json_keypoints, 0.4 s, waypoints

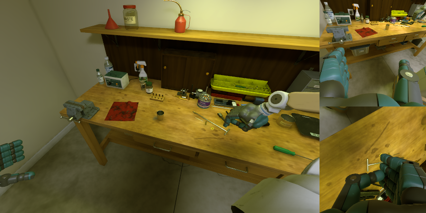R 349 -667 117, 41 11 -91, 87 24 42, 0, tips 0 18 159, 43 32 184, 14 32 184, -14 32 184, -43 32 184. L 609 352 149, 34 -85 -41, -91 -40 8, 156, tips 0 97 180, 43 -93 183, 14 -93 183, -14 -93 183, -43 -93 183. Camera 93 -41 694, 68 -35 -65, -46 -89 0
{"right": {"points": [300.0, -680.0, 225.6, 340.2, -669.3, 112.6, 357.7, -664.5, 121.0], "thumb": [0.0, 18.0, 159.1], "index": [42.7, 32.2, 183.9], "middle": [14.2, 32.2, 183.9], "ring": [-14.2, 32.2, 183.9], "little": [-42.7, 32.2, 183.9]}, "left": {"points": [568.7, 453.6, 197.7, 528.9, 316.3, 155.8, 689.9, 387.3, 142.2], "thumb": [0.0, 96.6, 180.2], "index": [42.7, -93.4, 183.4], "middle": [14.2, -93.4, 183.4], "ring": [-14.2, -93.4, 183.4], "little": [-42.7, -93.4, 183.4]}}

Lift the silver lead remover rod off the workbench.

{"right": {"points": [315.9, -678.3, 121.4, 356.0, -667.6, 8.3, 373.5, -662.8, 16.8], "thumb": [0.0, 17.6, 158.9], "index": [42.7, 31.9, 183.8], "middle": [14.2, 31.9, 183.8], "ring": [-14.2, 31.9, 183.8], "little": [-42.7, 31.9, 183.8]}, "left": {"points": [568.6, 453.9, 197.6, 529.0, 316.5, 155.8, 689.9, 387.5, 142.3]}}
